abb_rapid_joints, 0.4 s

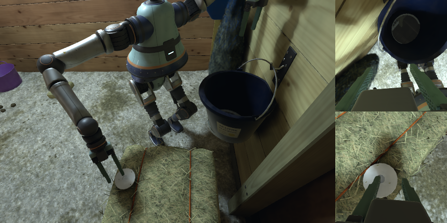R joints 92 91 -121 94 -106 29 -158, 438 -552 765, 55 -9 -83, -15 -99 0, 45. L joints 138 47 -115 97 123 -98 46, 406 244 1079, 0 0 -100, 0 -100 0, 80. Torso joints 274. Camera 783 -495 1396, -56 37 -74, 62 78 -8
T_ROB_R: MoveAbsJ [92.0,91.2,-120.7,93.9,-106.2,28.8,-157.8], vmax, fine, tool0;
T_ROB_R: g_MoveTo 44.8;
T_ROB_L: MoveAbsJ [138.4,46.7,-115.1,97.5,122.8,-98.2,46.0], vmax, fine, tool0;
T_ROB_L: g_MoveTo 80.0;
Set_torso [274.1];

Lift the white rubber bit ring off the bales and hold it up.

T_ROB_R: MoveAbsJ [91.7,91.2,-120.8,93.8,-106.0,28.4,-158.0], vmax, fine, tool0;
